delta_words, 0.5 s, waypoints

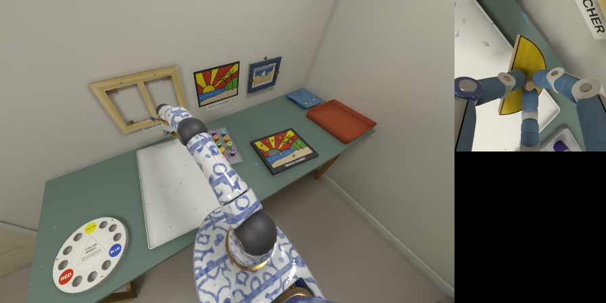R -340 681 722, -18 88 43, 66 -22 72, 9, tips 0 -14 145, 11 5 146, -10 5 145. Base. Head -29 51. Camera 800, 0 78 63, 100 0 0

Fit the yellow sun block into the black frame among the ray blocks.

R right 109 up 4 near 16 tipaway 8 ccw 9 tipleft 5 close 9t500504498i493497496m506497497 B500500500
